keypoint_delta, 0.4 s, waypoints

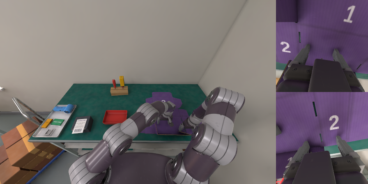R 392 737 322, 2 100 1, 100 -2 -1, 94. L 221 746 391, 0 100 0, 100 0 -2, 80. Base. Head 1 44. Camera 761, 0 70 72, 100 0 0

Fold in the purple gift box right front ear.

R501496541493499498502501498 L499512499497499499506500498 B500500500
